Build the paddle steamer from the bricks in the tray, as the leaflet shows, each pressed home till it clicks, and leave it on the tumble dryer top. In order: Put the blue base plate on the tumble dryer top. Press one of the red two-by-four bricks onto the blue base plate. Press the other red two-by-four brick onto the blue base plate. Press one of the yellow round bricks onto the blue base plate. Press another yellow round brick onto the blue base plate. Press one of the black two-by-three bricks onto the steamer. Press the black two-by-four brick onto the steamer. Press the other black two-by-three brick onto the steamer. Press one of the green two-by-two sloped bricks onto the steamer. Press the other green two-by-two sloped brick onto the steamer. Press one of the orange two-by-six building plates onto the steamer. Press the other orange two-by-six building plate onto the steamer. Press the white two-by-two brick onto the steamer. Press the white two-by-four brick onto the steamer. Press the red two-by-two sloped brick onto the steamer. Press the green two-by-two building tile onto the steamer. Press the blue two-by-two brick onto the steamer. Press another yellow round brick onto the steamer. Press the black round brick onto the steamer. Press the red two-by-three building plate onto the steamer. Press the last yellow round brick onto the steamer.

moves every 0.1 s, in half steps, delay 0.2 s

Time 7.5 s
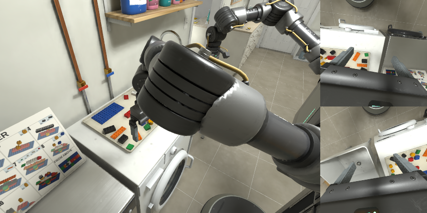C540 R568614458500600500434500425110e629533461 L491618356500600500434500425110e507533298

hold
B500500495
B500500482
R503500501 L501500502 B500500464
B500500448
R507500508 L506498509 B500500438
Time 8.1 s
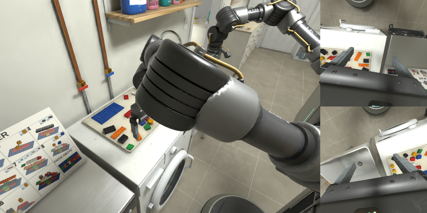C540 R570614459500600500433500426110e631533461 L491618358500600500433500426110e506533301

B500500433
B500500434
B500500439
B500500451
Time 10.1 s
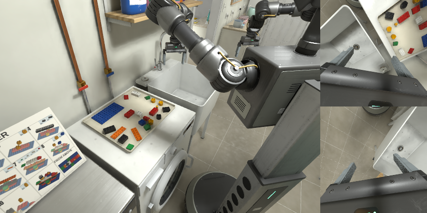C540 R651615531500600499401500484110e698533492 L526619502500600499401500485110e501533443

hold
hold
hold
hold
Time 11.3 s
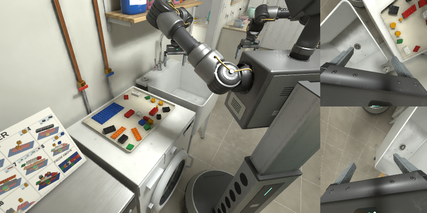C540 R652621533500600500401500486110e700539495 L527625505500600500401500486110e501539451

R499542498e500544500 L499542498e499542498
R499540498e500542500 L499540498e499542498
R500542500e500542500 L502542499e500542500
R500542500e500542500 L500542500e500542500
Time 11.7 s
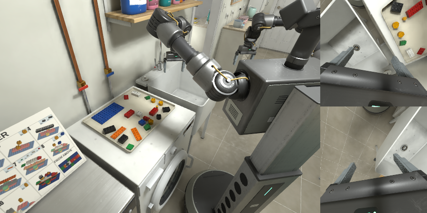C540 R652632533500600500401500486110e700549495 L527636505500600500401500486110e501549451

R500542500e500542500 L500540500e500542500
R500540500e500540500 L500538500e500540500
R500538500e500540500 L500540500e500540500
R499540498e500540500 L500540500e500540500
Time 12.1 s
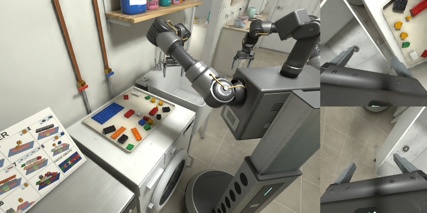C540 R652641533500600500401500486110e700558496 L527645505500600500401500486110e501558451

R500538500e500540500 L502538499e500540500
R500534500e499536498 L502534499e501536497
R500528500e499532496 L500528500e503534497
R502514499e499520496 L500514500e503520497
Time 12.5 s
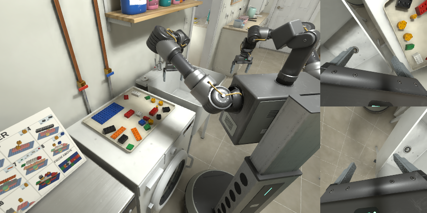C540 R652649533500600500401500486110e700566496 L527653505500600500401500486110e501566451

R502504499e499506498
hold
hold
hold
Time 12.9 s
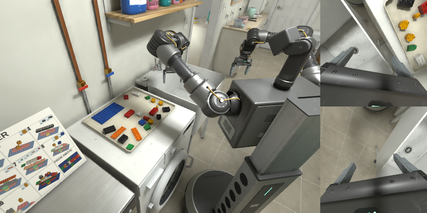C540 R652652533500600500401500486110e700571495 L527655505500600500401500486110e502571450

hold
L499502498
L505504496499500498500
L511510496499502492500
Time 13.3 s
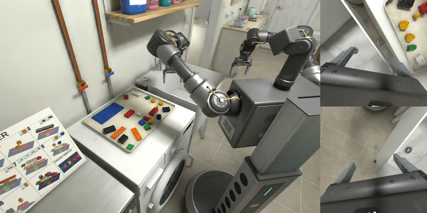C540 R652652533500600500401500486110e700571495 L527656505500600500401500486110e501571451

L519516494497504488500e483526500
L524522490498504484500e476536499
L529524486496504478500e470542495
L533526485496504474500e467552492
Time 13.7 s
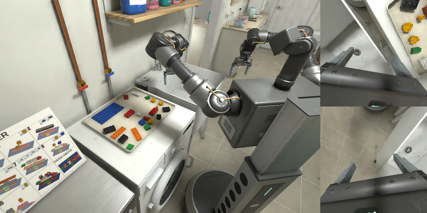C540 R652652533500600500401500486110e700571495 L529658504505600499401504487110e500573451

L536526481497504471500e462558487
L535524480497504467500e458566480
L532520477498502464500e451572470
L526516474500500461500e450578462
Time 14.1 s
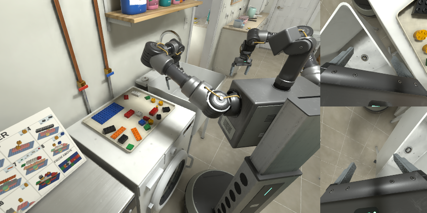C540 R652652533500600500401500486110e700571495 L537664500525597495403524490110e493584449

L519510471504500462500e449576449
L508504471504498462500e451578442
L494496470507494463500e453578431
L480490467507490465500e456570418
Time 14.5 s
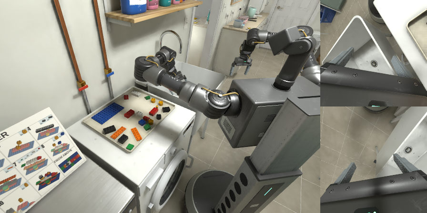C540 R652652533500600500401500486110e700571495 L542666495550587496413549491110e483599442

L466486464511488468500e459556404
R499500498 L454480460513488473500e466546399
L443474456515486479500e471536391
L434468453516486485500e478516390
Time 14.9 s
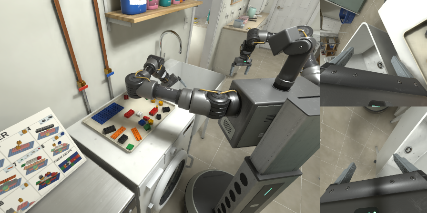C540 R652652533500600500401500486110e700571495 L536664488569572505429569489110e474613425

L425466446516486491500e485502387
L418466440514484498500e488482384
L412474430509484507500
L404480422504482516500e507446389
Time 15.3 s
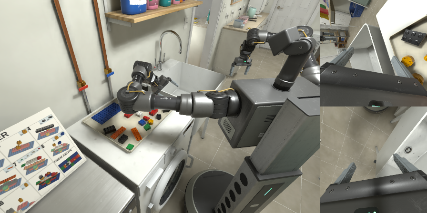C540 R652652533500600500401500486110e700571495 L521657477574564521437577491110e468618402

L401482415496482523500e515428399
L404480411492484529500e524408410
L410472411488488535500e532396429
L422460417486490536500e539388446
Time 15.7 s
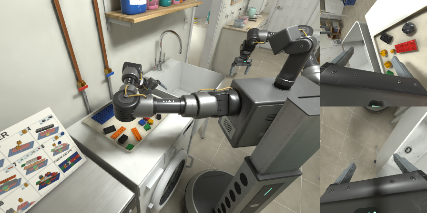C540 R652652533500600500401500486110e700570495 L502654461563572531430569483110e469607378

L435456429484496536500e541388468
R503500501 L446450440484500535500e545388484
L457446453484502535500e548392500
R500500500 L468444463483504533500e551396510
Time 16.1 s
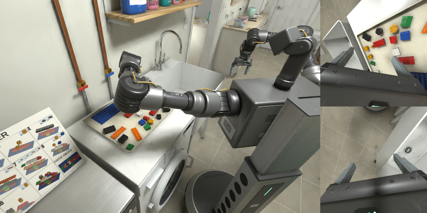C540 R652652533500600500401500486110e700571495 L487646446543586528417549474110e477584366

L476446473482506531500e549406521
R500500500 L484450483483508528500e546420529
L489456489484510524500e543430532
L494462496487510520500e539440534
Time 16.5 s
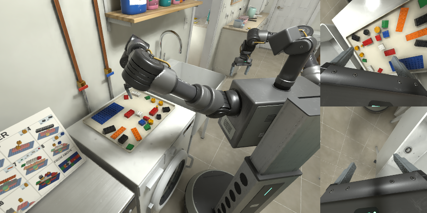C540 R652652533500600500401500486110e700571495 L479633437519597514406522473110e487562367

L496468500488508518500
L498474501489508515500
L501480502491506510500
L501486502494504507500
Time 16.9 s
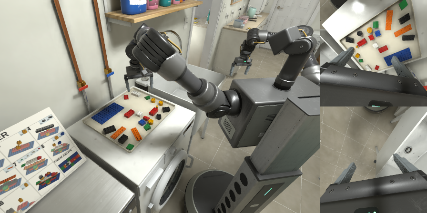C540 R652652533500600500401500486110e700570495 L477626437505600504403505478110e496549374

L501492502
L500498500
hold
hold
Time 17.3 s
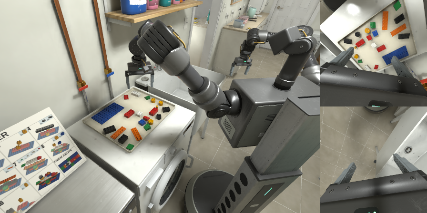C540 R652652533500600500401500486110e700570495 L477623437500600500402500480110e499545377

hold
L473520509502512506493
L442542517507522512500
L413562524509532516500
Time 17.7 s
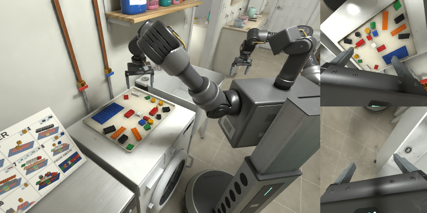C540 R652652533500600500401500486110e700570495 L477623437500600500402500481110e499545377

L398572530510536520500
L390578531509540522500
L390578531508542525500
L392576531506540526500e461550526
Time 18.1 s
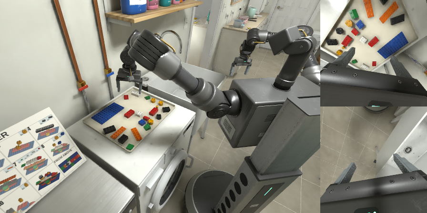C540 R652652533500600500401500486110e700570495 L459637443489599508401489504103e492552380

L390576533504540526500
L394572532504538526500
L400570529504536526500
L413562524503530525500
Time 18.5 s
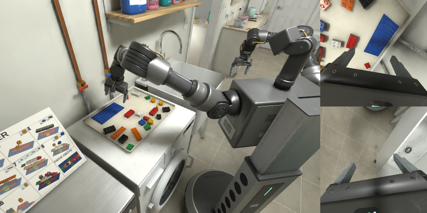C540 R652652533500600500401500486110e700571495 L436653450476596516409472532103e483563387

L430550519502524521500
L454540514500516515500
L475534508499508509500
L488522503
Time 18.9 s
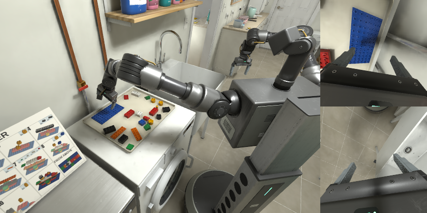C540 R652652533500600500401500486110e700571495 L419665454467591523423459549103e476575391

hold
hold
hold
hold
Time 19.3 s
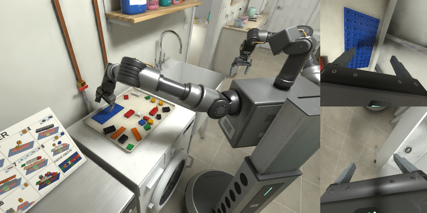C540 R652652533500600500401500486110e700571495 L417669455465591523425458551103e475579393

hold
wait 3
L503510503500502500500
L506520504
L505526502
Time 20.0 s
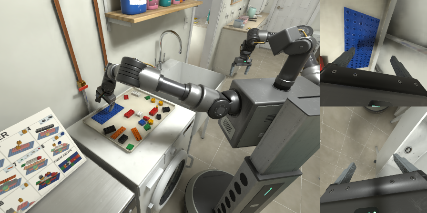C540 R652652533500600500401500486110e700571495 L417669455465591524425457551103e475579393

L502522499
L502516499
L502510499
L507504495
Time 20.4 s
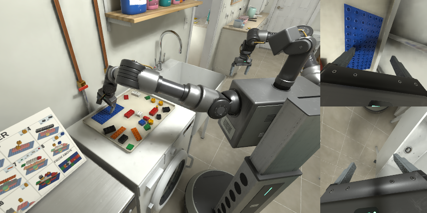C540 R652652533500600500401500486110e700571495 L418674456465591524425458551103e474581393

L513502490
L515500490
L515498490
L509482494e507480497
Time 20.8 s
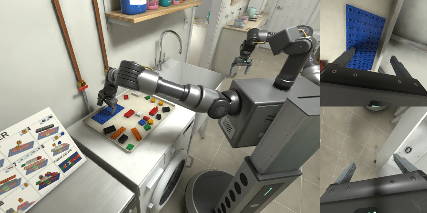C540 R652652533500600500401500486110e700571495 L419675455465590524425457551102e473582392

L502468499499500496500e511472506
L506476498488500481500
L513498490478500466500
L517516489474500461500
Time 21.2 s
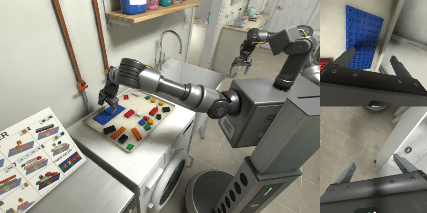C540 R652652533500600500401500486110e700571495 L421672453466591524425458551103e475578391

L516522491474500463500
L514518492480500471500
L512510493487500477500
L509504494493500488500
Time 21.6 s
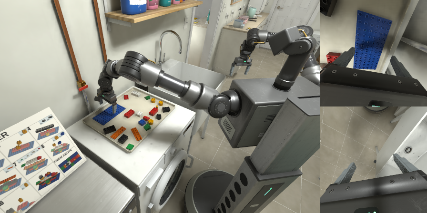C540 R652652533500600500401500486110e700571495 L424674451490599507418488556103e476579407

L503500501
R502500499 L501500502
hold
hold
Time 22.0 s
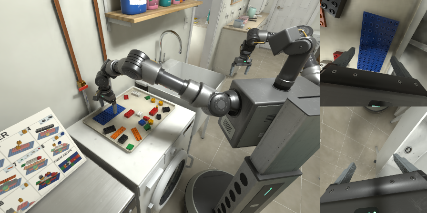C540 R652652533500600500401500486110e700571495 L425675451500600500418500557103e477581415

R500500500 L499500496
hold
hold
hold
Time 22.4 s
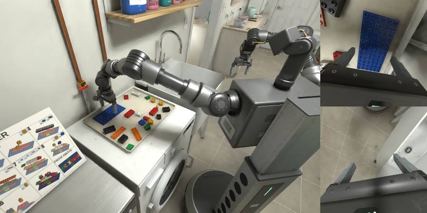C540 R652652533500600500401500486110e700571495 L425675451500600500418500557103e477581415

R500500500 L501520497
L500540496
L499542496
L498528501
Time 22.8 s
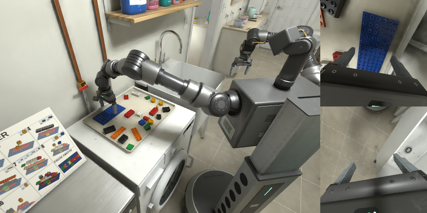C540 R652652533500600500401500486110e700571495 L425675451500600500418500557103e476582415

L500514500
hold
hold
L501498502500500500460
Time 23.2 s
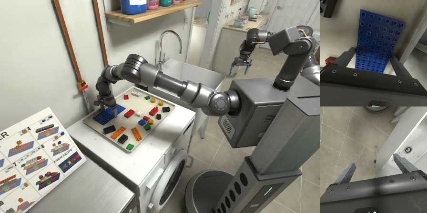C540 R652652533500600500401500486110e700571495 L425683450500600500418500557103e475586415

L500500500500500500460
L500500500500500500460
L500500500500500500490
L500500500500500500490
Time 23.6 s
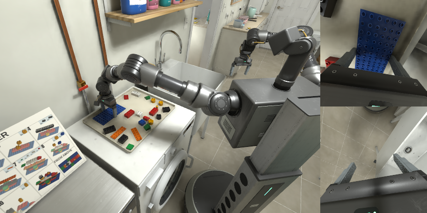C540 R652652533500600500401500486110e700571495 L425683450500600500418500557095e475586415

L500500500500500500490
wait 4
L500468500
L503438492
L516438459
L527456418
